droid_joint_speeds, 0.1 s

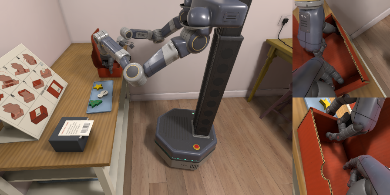R joints 29 56 -69 85 47 -66 -8, 570 -58 773, 14 -11 -98, 65 76 1, 72, tips 15 -13 122, 15 104 124, 6 44 75, -10 40 66, -21 39 60. L joints 20 65 -59 71 67 -89 -35, 541 76 804, -7 26 -96, -26 93 27, 11, tips 15 -30 123, 15 -68 126, 6 -44 70, -10 -41 62, -22 -40 57. Torso joints 450. Base. Camera 177 931 1310, 13 -77 -63, -99 -15 -2

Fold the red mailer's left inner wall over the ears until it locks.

[-0.03, 0.15, 0.15, 0.11, 0.09, -0.11, 0.01, 0.45, 0.000, 0.000, 0.000, 0.000, 0.000, 0.000, 0.000, 0.000, 0.000, 0.000, 0.000, 0.000, 0.000, 0.000, 0.000, -0.07, 0.03, 0.04, -0.01, 0.01, 0.02, 0.03, 1.00, 0.000, 0.000, 0.000, 0.000, 0.000, 0.000, 0.000, 0.000, 0.000, 0.000, 0.000, 0.000, 0.000, 0.000, 0.000, 0.001, 0.000, 0.000, 0.00]
